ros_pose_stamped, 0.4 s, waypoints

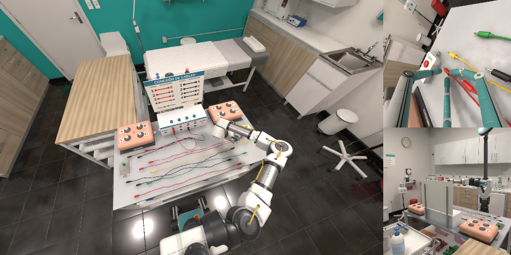R 537 -544 28, 0 -76 -65, -1 65 -76, 20, tips 0 -22 199, 12 7 200, -11 6 199. Base. Camera 150 -29 969, 53 -14 -84, -27 -96 0
pose: {position: {x: 0.5371, y: -0.5438, z: 0.0282}, orientation: {x: 0.004, y: -0.907, z: 0.421, w: 0.002}}
gripper: {position: 0.0195}
thumb: {thumb_x: 0.0000, thumb_y: -0.0223, thumb_z: 0.1993}
index: {index_x: 0.0119, index_y: 0.0066, index_z: 0.1995}
middle: {middle_x: -0.0109, middle_y: 0.0063, middle_z: 0.1993}
base: {forward: 0.0000, left: 0.0000, turn_left: 0.000}

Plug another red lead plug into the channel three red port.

pose: {position: {x: 0.5369, y: -0.5523, z: 0.0141}, orientation: {x: 0.005, y: -0.907, z: 0.421, w: 0.001}}
gripper: {position: 0.0194}
thumb: {thumb_x: 0.0000, thumb_y: -0.0225, thumb_z: 0.1993}
index: {index_x: 0.0119, index_y: 0.0065, index_z: 0.1996}
middle: {middle_x: -0.0109, middle_y: 0.0061, middle_z: 0.1993}
base: {forward: 0.0000, left: -0.0003, turn_left: 0.000}
